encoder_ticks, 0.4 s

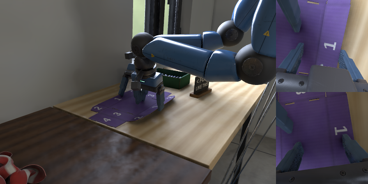R joints -13 21 66 32 -78 103, 554 10 739, 5 54 -84, 100 -8 0, 88. L joints -11 4 94 18 -95 -86, 451 76 748, 0 -31 -95, -99 14 -4, 81. Torso joints 645. Base. Camera 155 820 1061, 39 -86 -32, -90 -43 3
1902,2285,2794,2409,1166,3219,88,1928,2092,3122,2254,967,1071,81,645,0,0,2048

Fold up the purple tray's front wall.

1899,2291,2763,2405,1178,3204,88,1964,2140,3093,2305,945,1075,80,644,0,0,2048
